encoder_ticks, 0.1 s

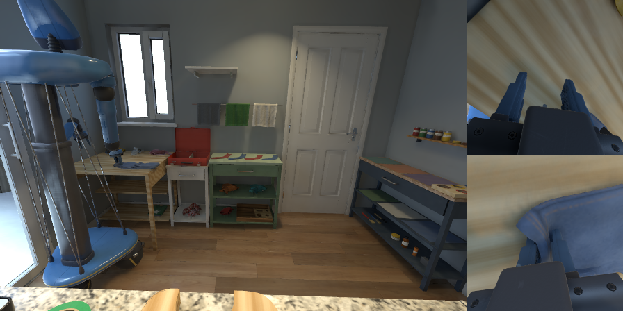R joints -35 11 82 -9 -98 30, 431 -8 776, 2 -17 -99, 8 -98 17, 21. L joints 12 -6 129 4 -104 30, 435 277 934, 34 0 -94, 61 -76 22, 50. Torso joints 701. Base. Camera -1150 -1087 1319, 96 4 -26, 5 -100 2
1647,2174,2980,1951,935,2387,21,2190,1981,3517,2097,869,2388,50,701,0,0,2048

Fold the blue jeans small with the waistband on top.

1647,2176,2971,1938,932,2386,11,2189,1982,3516,2096,868,2389,50,701,0,0,2048
